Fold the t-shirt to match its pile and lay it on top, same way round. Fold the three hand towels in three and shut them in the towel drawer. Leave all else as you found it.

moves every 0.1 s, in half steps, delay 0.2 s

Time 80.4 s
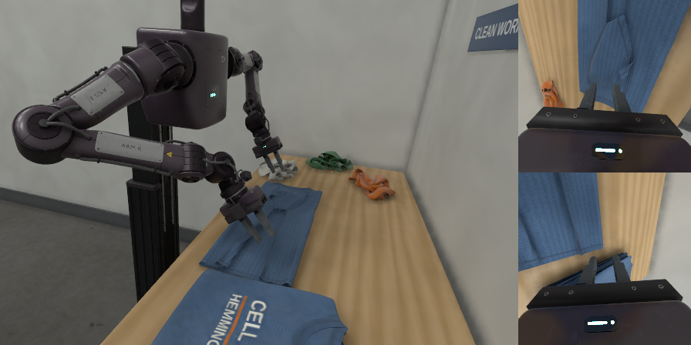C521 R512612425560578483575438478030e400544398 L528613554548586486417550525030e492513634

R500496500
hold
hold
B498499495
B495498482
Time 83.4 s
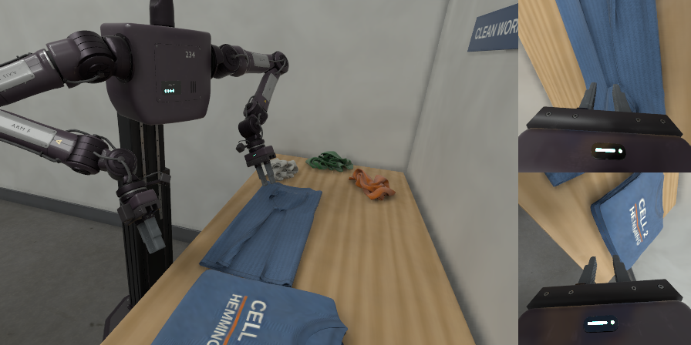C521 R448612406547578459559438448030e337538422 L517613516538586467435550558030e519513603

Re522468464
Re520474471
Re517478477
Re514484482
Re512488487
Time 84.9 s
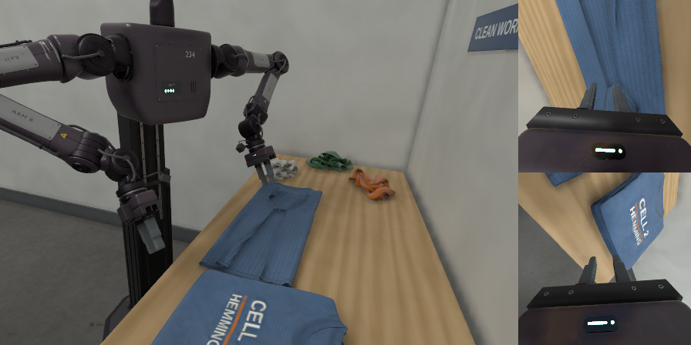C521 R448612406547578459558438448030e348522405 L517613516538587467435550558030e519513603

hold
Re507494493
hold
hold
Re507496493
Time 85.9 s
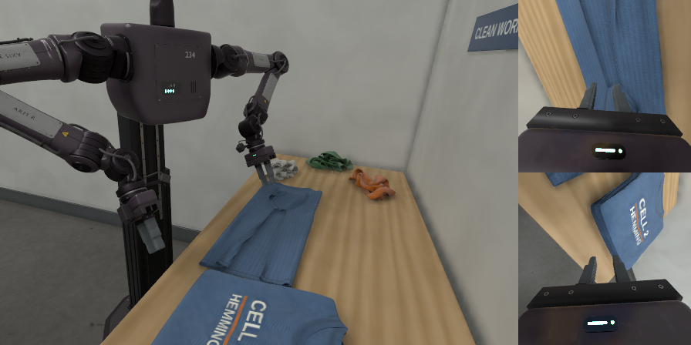C521 R448612406547578459558438448030e351519402 L517613516537587467435550557030e519513604

R515500511511510503500 L526500466498476510500
R518500514513512502500e539510481 L531500462499470511500
R517502517514512504500 L533498462499468511500
R517500517514512504500 L531498462499468511500
R516500518514512504500 L525500462498468513500
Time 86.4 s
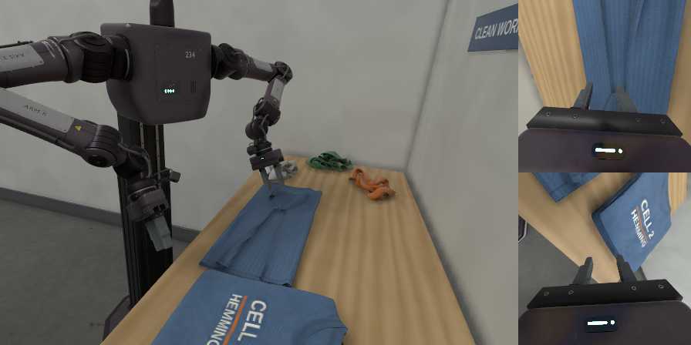C521 R452612409542583463555445437044e357521399 L524613507537589473421545541044e523522598

R516502518514512504500 L522500459498468513500
R514502519515512502500 L520500456499470511500
R513500518515512502500 L518500454499470511500e522540422
R515500516514512504500 L515500454499468511500e524524422
R517502519514512504500 L515500454499468511500e524510425
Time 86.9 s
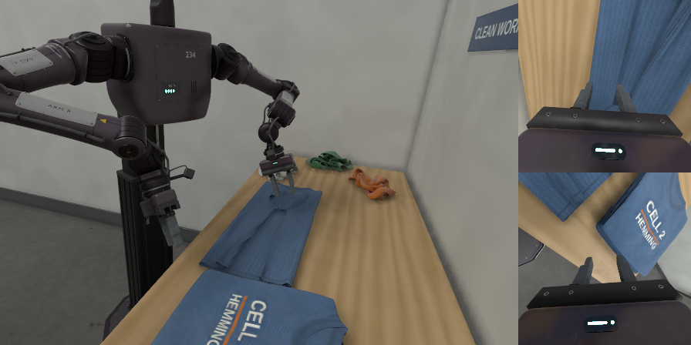C521 R457613413536589471549456425044e369525394 L531613495533593482408536515044e530539581

R517502519514512504500 L513500454498470513500e524494428
R516500521514510504500 L509498452498470513500e525480429
R514498522514510504500 L507498451498470510500e523476429
R513500521515512502500 L507498451498470510500e517478432
R513500521515512502500 L504498451498470513500e511484434
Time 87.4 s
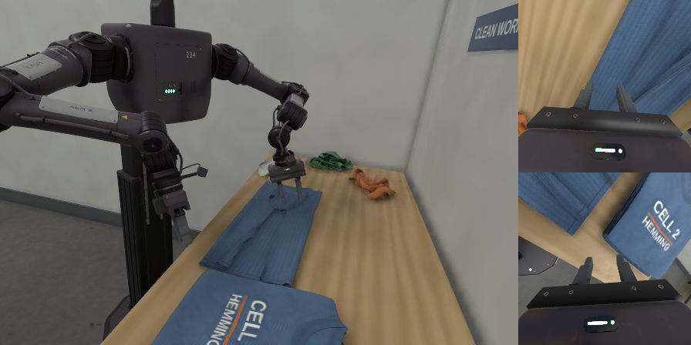C521 R462613418530593480541468415044e379528392 L535613482527596489404525486044e537540561

R514500522514512504500 L499498450498470513500e505488437
R514500522514512504500 L497498452497470511500e501488438
R516500521514512504500 L496498450497470511500e499486439
R514502522511518506500 L493500450498468510500e497484436
R512504519508522506500 L493502447499468508500e494482433
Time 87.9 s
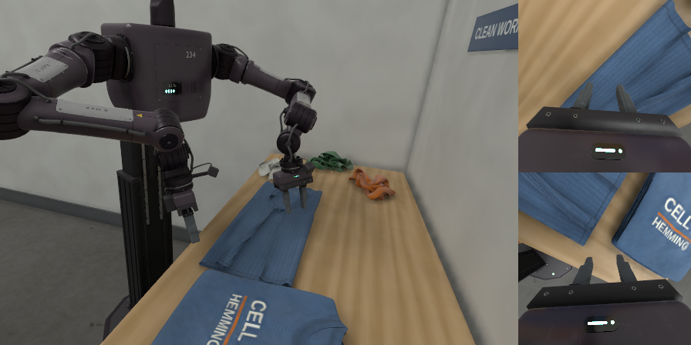C521 R466613424525596490531482407044e387530391 L536614468518598494411514458044e539535543

R513506521507526507500 L493506444499470508500e490478429
R510510520506528510500 L489510443498470507500e486478430
R511512522506526510500e555500505 L488512441498468507500e480478427
R510516523505526509500e555492505 L487516440498468507500e475482423
R511518522505528509500e553492506 L487516437498468507500e466492426
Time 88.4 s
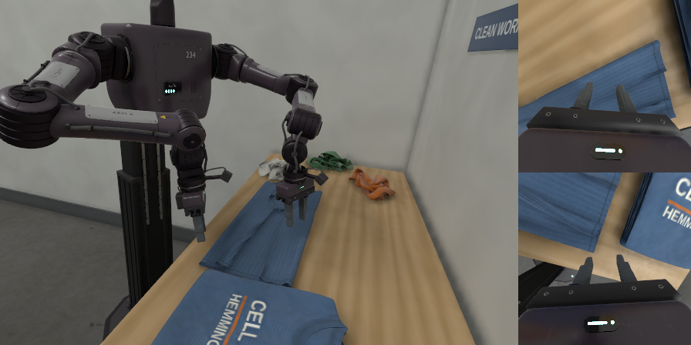C521 R470616429516598493510492401044e399534392 L534616452512599498427507432044e537529525

R510522523508528509500e552492507 L485518435498468507500e456508427
R511522522508526509500e549492510 L484522434498470507500e446516425
R509522522505526509500e547494511 L481524434498470507500
R509522522505524509500e545498514 L481520437498470507500
R507520520505522506500e529506512 L480518448498474507500
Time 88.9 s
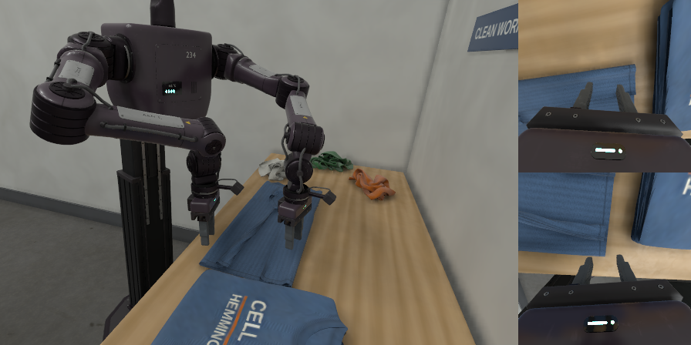C521 R474622435506600497484498401044e413531394 L531622433505600500450503413044e527529505

R506514516504518504500 L484514461498480504500
R502508511503512503500 L489508475499488501500
R502502509501504501500 L495502491
L500498503500498500500
hold
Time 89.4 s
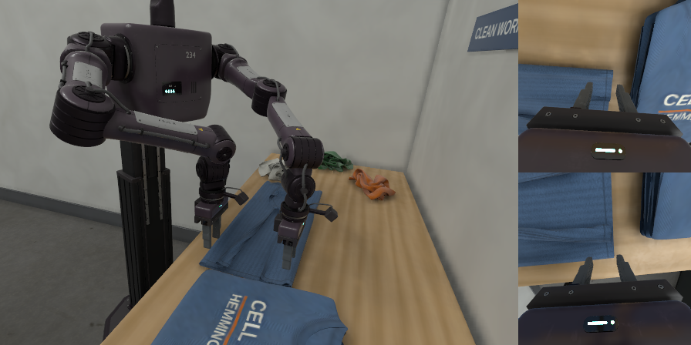C521 R475626439500600500468500405044e420533396 L527626420500600500468500405044e509531488

hold
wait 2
R499500501 L497498508
R499508501e503508500 L497506508e500512500
R500522503e504524502 L497520508e499526501
R500534503e503538503 L498532507e496538498
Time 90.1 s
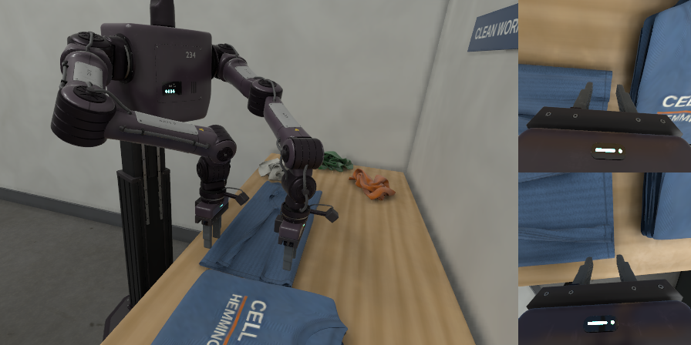C521 R475626439500600500468500405044e421533397 L527626420500600500468500405044e506532486

R500538503e501542501 L498538507e492542497
R499534501e501538501 L498534507e492538497
R499520501e501524501 L498520507e492522497
Le493508498
hold
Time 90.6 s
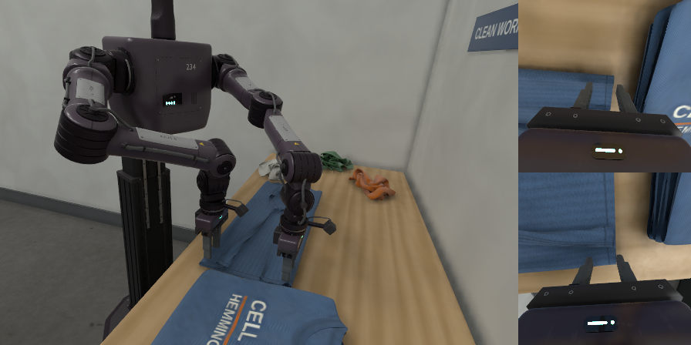C521 R475635439500600500468500405044e421542397 L527635420500600500468500405044e506541486

R500500503
L495498507
R500500503
R500502503 L497500508
R497508503 L495506512
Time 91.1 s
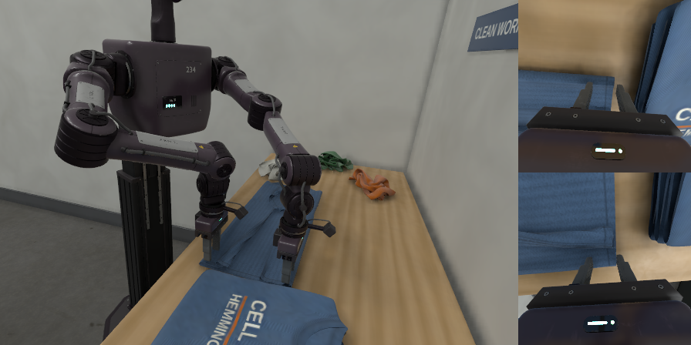C521 R475636439500600500468500405044e421543397 L527636420500600500468500405044e506542486

R497512503 L496512514
R497514503 L496512514
R497514503 L495512512
R497514503 L496512514
R498510504 L495510512
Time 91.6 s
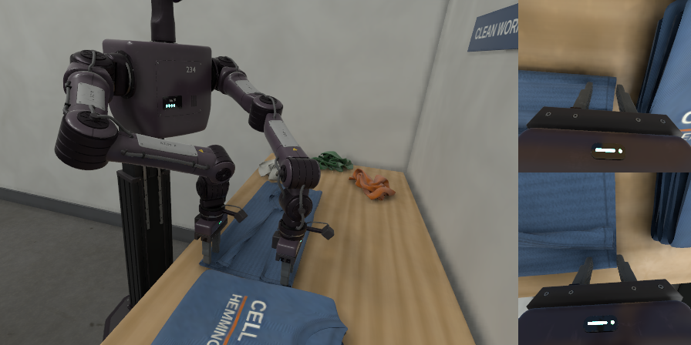C521 R475639439500600500468500405044e420544397 L527639421500600500468500405044e507543487

R500504503 L495504510
hold
hold
hold
hold
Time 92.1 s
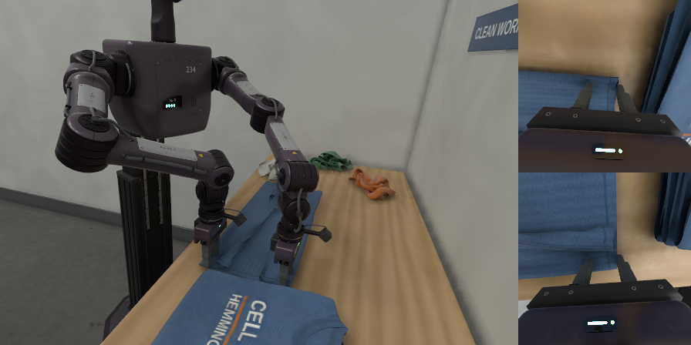C521 R475641439500600500468500405044e420546397 L526641422500600500468500405044e508545489

hold
R500498503
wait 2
R500500503
R500502503 L498502507
R500504503 L498504507
R500506503 L497504505
R500506503 L497504505
R500506503
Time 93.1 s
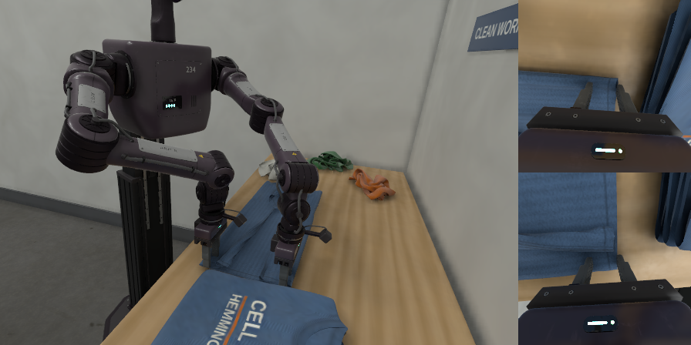C521 R475642439500600500468500405044e420546398 L526642422500600500468500405044e508545488

L498502507
hold
hold
L498504507
hold
hold
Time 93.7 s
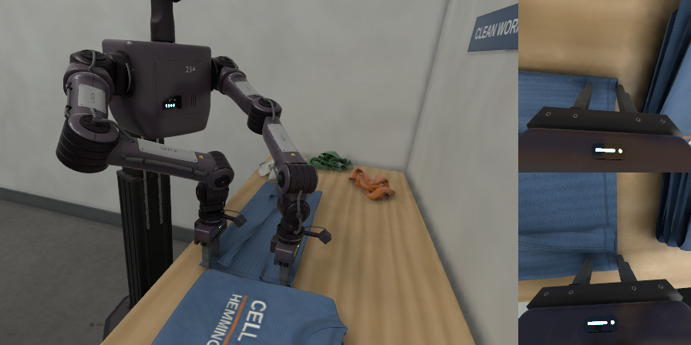C521 R475642439500600500468500405044e421546398 L526643422500600500468500405044e506545488

R500504503501500501500
R500504503501500501497 L498504507500500500497
R500504503500500500508 L498502507499500499496
L498502507499500499508
R499506501500500500497 L500504506499500501497
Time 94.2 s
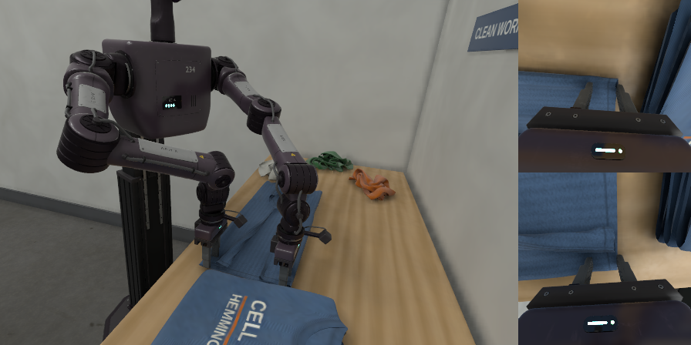C521 R475642439500600500468500405044e421546398 L526643422500600500468500405043e506545487

R499504501
L497502505
R499506501500500500508 L497502505500500500508
L498504507500500500497
R499504501500500500497
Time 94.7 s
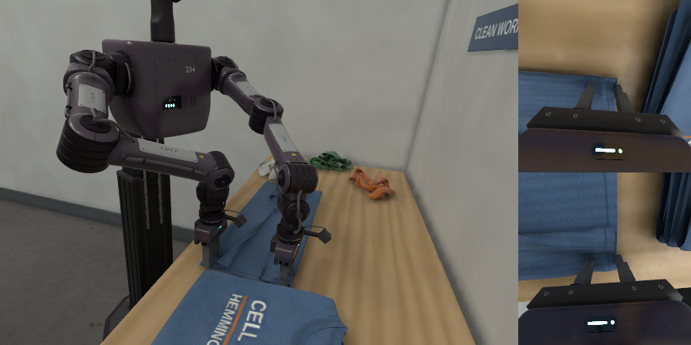C521 R475642439500600500468500405038e421546398 L526643422500600499468500405037e508545489

L497502505
L497502505500500500496
hold
R499504501500500500497 L500504506500500500497
hold
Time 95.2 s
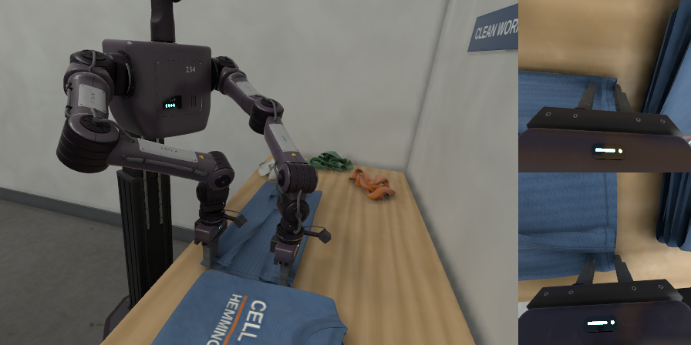C521 R475642439500600500468500405035e421546398 L526643422500600500468500405033e508545489

R499506501500500500497 L497502505500500500497
hold
R499504501500500503497 L498504507500500500497
hold
R499506501500500500497 L498504507500500500497
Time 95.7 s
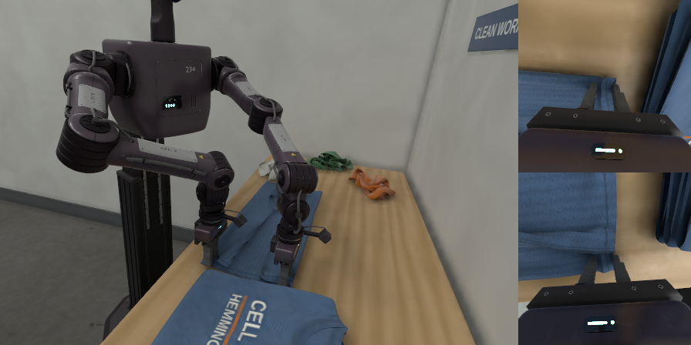C521 R475642439500600500468500405028e421546398 L526643422501600500468500405026e507545488

hold
R497504503500500500497 L497504505500500500497
hold
R499506501500500500497 L498504507500500500497
hold
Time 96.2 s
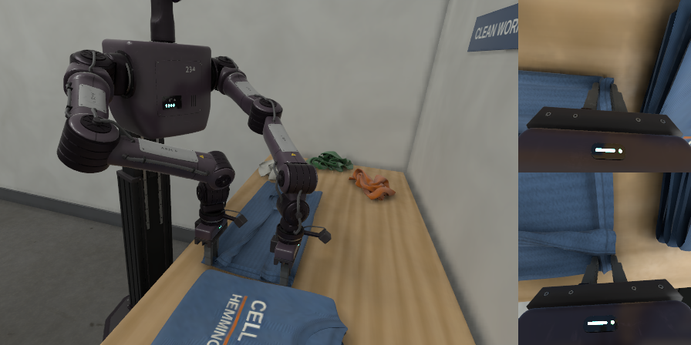C521 R475642439500600500468500405023e421546398 L526643422501600500468500405021e507545488

R499506501500500500497 L498504507499500501497
hold
R499504501500500500497 L498504507500502500497
hold
R499506501 L497502505500500500497
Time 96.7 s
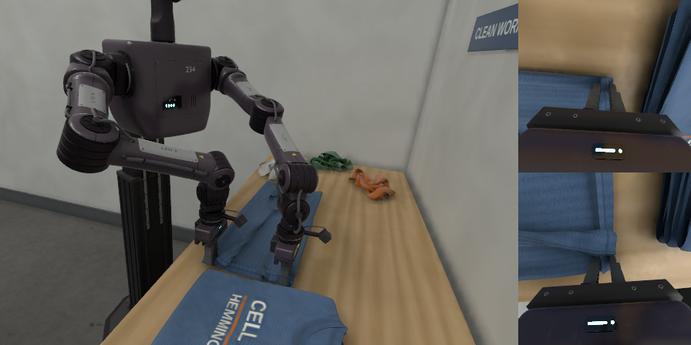C521 R475642439500600500468500405016e421546398 L526643422500600499468499405015e508545489

hold
L498504504500500500497
hold
L497502505
hold
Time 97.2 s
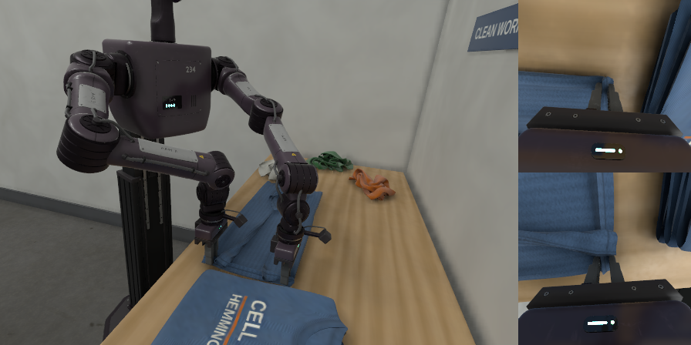C521 R475642439500600500468500405016e421546398 L526643422501600500468500405011e507545488

hold
L497504505
hold
R499504501
hold
hold
R499506501
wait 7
R499504501499500501493 L497504505500500500496
hold
R499506501500500500493
hold
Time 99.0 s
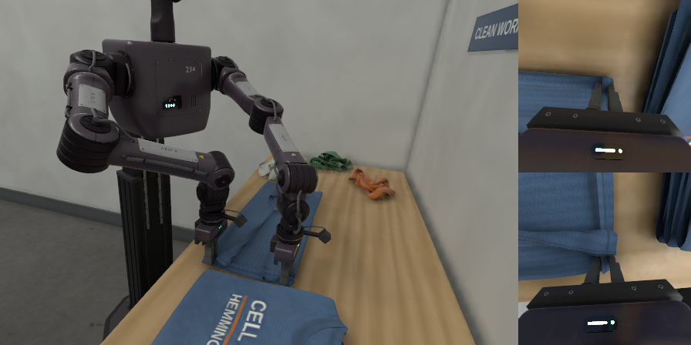C521 R475642439500600500468500405016e421546398 L526643423501600500468500405011e508545489

hold
R497506500500500500496
L497504505500500503497
L497504505500500503497
L497504505500500500497
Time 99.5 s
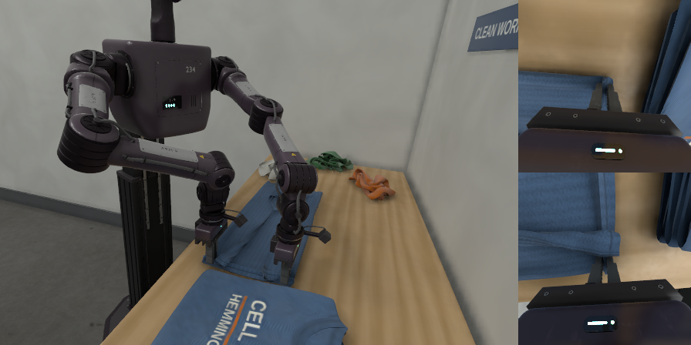C521 R475642439500600500468500405008e421546398 L526643423501600500468500405009e508545488

R497504500500500503497
hold
R497506500500500500497
hold
hold
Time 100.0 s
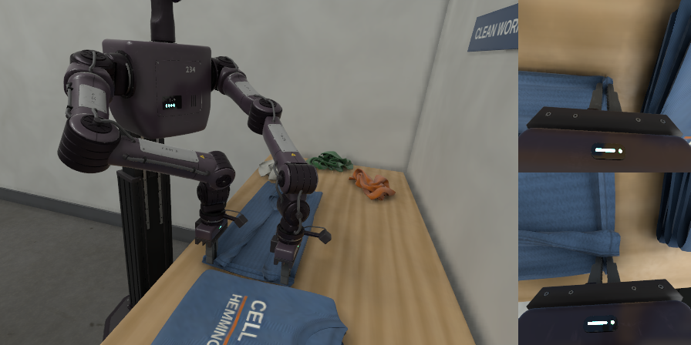C521 R475642439499600500468500405008e421546398 L526643422500600500468500405008e507545488

R498492504 L499492508499500501500
R499476508499498501500 L501476513496500501500
R503460513499496501500e517472498 L505458517494500502500
R506448519500494500500e524454497 L506446522494500502500
R506446522500494500500e527448497 L504444523494500502500
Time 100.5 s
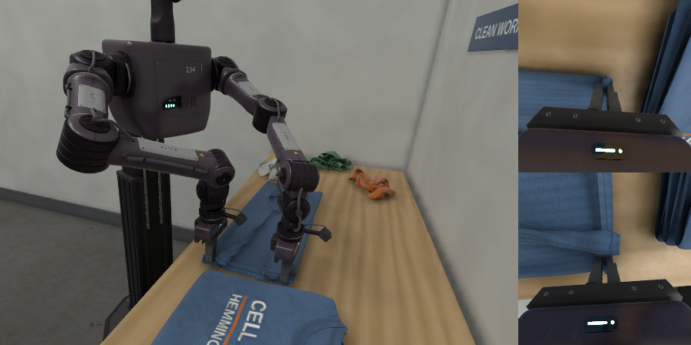C521 R475640440500600500469500405007e421546398 L526641423500600499468499405008e512545492

R503448521500494500500e527450500 L504444523494500502500
R506448522500494500500e527450503 L506446524494500502500
R506450522500494500500e528450507 L507450523493498504497
R508450525500494500500e531442510 L508450525493498504500
R508450527500494500500e529442512 L508450527491500502500
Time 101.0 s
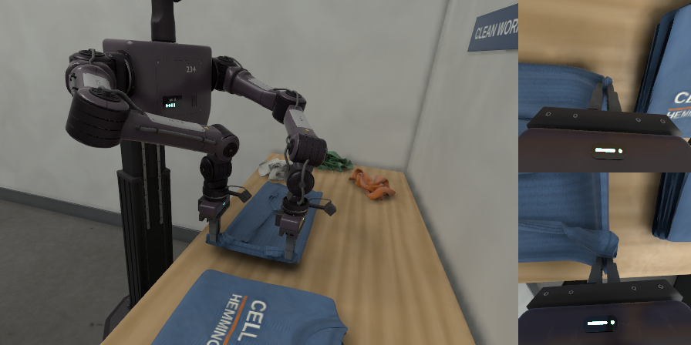C521 R477626445500600500474500403007e428532397 L528626429498600493468493406008e527540505

R510450529 L507450529491500502500
R507452529499496501500e527454519 L508452530494500502500
R508456530500494500500e529452520 L509454532491500502500e526480544
R511460533500494500500e526458523 L509458535491500502500e524472548
R510462539501494501500e528460526 L509462537493500504500e521476551
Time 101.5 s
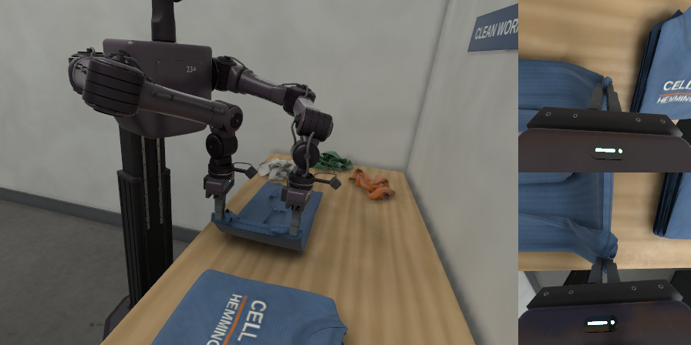C521 R479612452500600499479499402007e435517401 L531612436496599486469486406007e536536518

R512464540e527466527 L510466539493500504500e517486552
R510470539500496500500e525468528 L512470540491500502500e515484553
R509474537500496500500e524464530 L510474539491502502500e514478552
R508480533e520474525 L507480532
R506486522500498500500 L504486523496500501500
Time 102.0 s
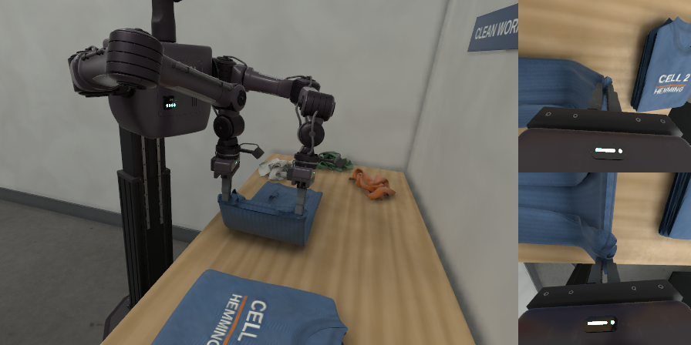C521 R483603462499600500483500401007e442506408 L534603446494597478469477408007e542530534

R501492510 L501492510
hold
R497500500
hold
hold
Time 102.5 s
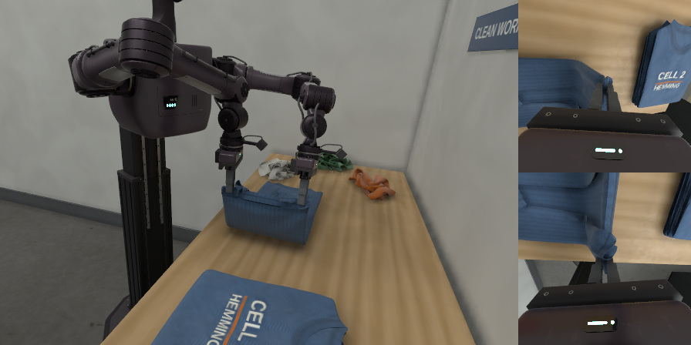C521 R485599467499600500484499401007e445503412 L536599451493596475469474409007e543528541

hold
hold
R494500500
hold
R496498498
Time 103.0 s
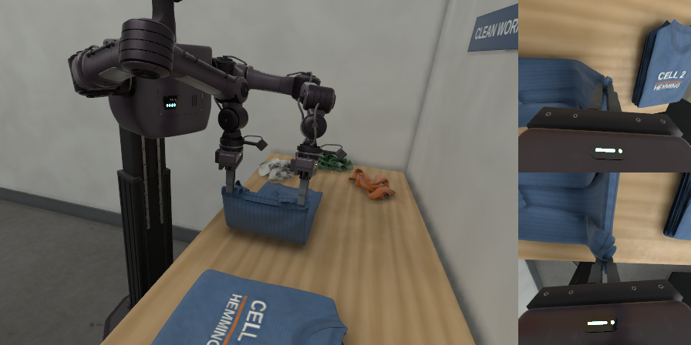C521 R485599467499600500484500401007e446503412 L536599451493597475469474409007e543528541

hold
hold
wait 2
B498504500
B495512500
L498498504 B491521500
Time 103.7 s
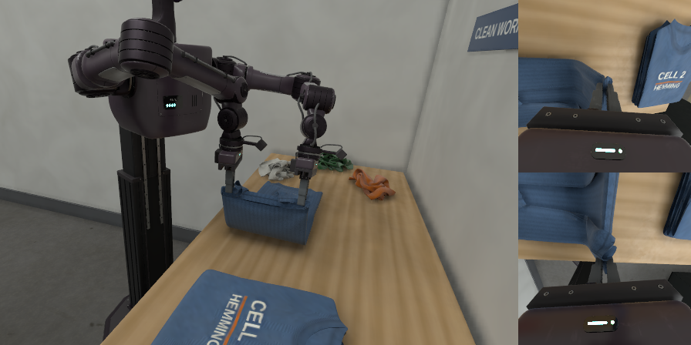C521 R484599467499600500484500401007e445503412 L536599451492597475469474409007e543528541

B487530500
B483539500
B480546500
B478551499
B476554499
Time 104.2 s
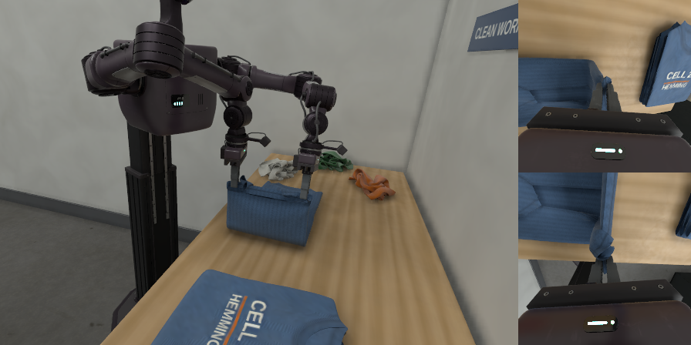C521 R488599480499600500484500401007e450503426 L540599464493597475469474408007e547528555

B475556500
B475556500
B476556499
B477554499
B478549500
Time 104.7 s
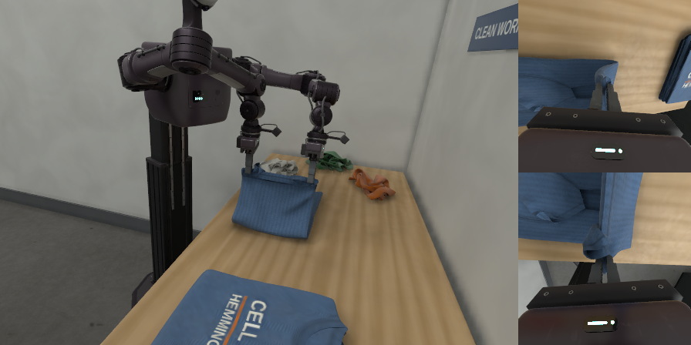C521 R499599512499600500484499401007e460503457 L550599496492597475469474409007e557528586

B481542500
B484536500
B488528500
R496500496 B492519500
B496509500
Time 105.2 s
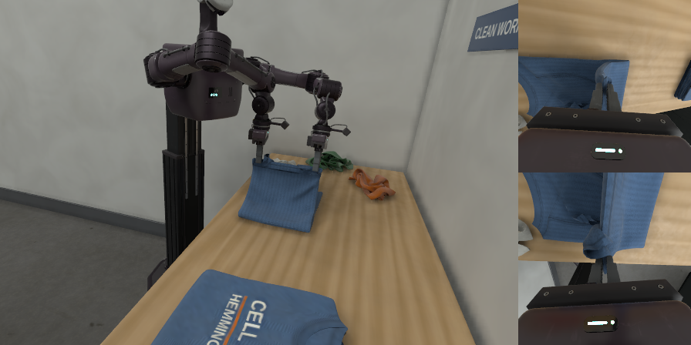C521 R507599539499600499484499401007e468503483 L559599523492596475469474409007e566528612

hold
hold
hold
hold
hold
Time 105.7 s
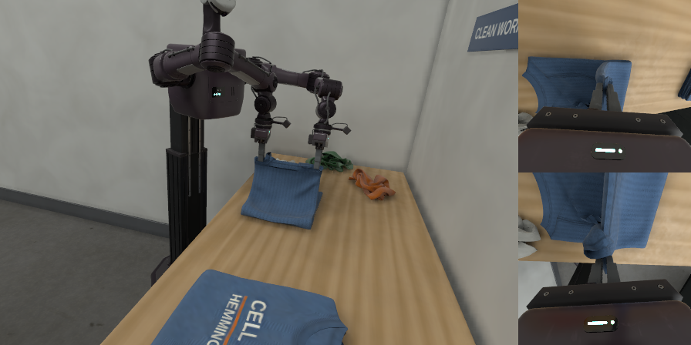C521 R509600543499600500484500401007e469503488 L560600527492597475469474409007e568528617

hold
hold
hold
hold
hold
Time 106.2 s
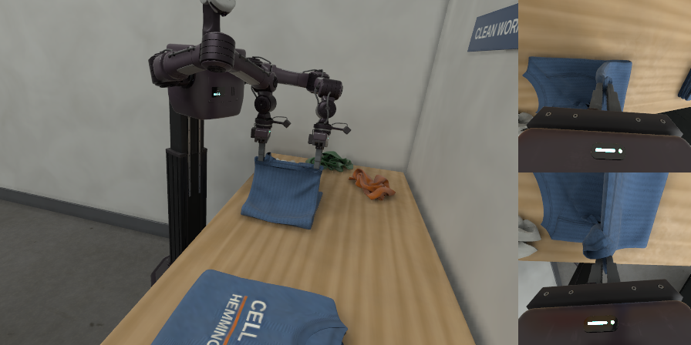C521 R509599544499600500484499401007e470503489 L561600528492597475469474409007e568528618

hold
hold
hold
R502502514500498500500 L504500513497500500500
R508506530500496500500 L508504527496500501500
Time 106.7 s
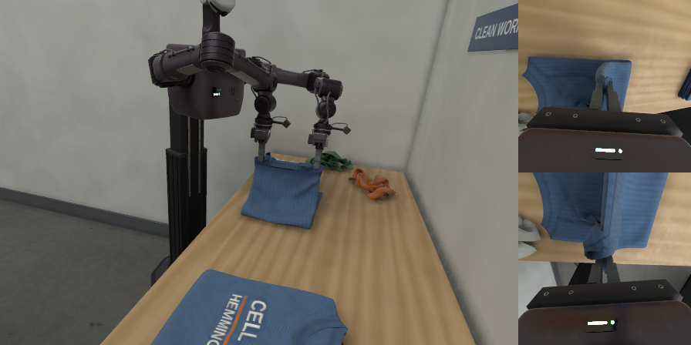C521 R509600544499600500484499401007e470503489 L561600528492597475469474409007e568528618

R513510542501494499500 L515510540491500502500
R517514549501494499500 L517514546490500504500
R514518549499494499500 L516518545490500504500
R513520545500494497500 L513520539489500502500
R511524539501494499500 L511524536491500502500
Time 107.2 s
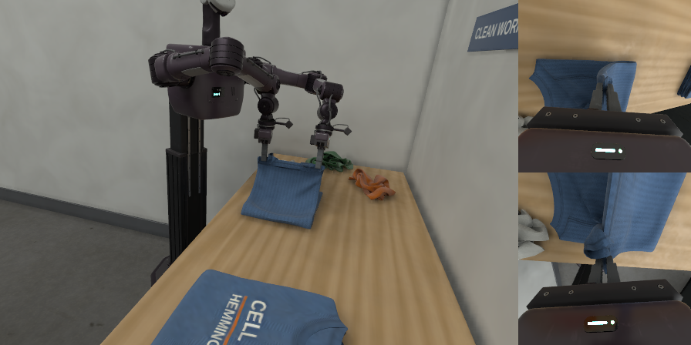C521 R513603554499600500488500401007e476505495 L564602537490595469469468410007e568530630

R508528533501494499500 L508526533491500502500
R507532532e522514534 L510532532491500502500
R508536530500496500500e522518534 L510536532491500502500
R508540530e521526532 L508540530491500502500
R506544527e518530529 L506544527491500502500
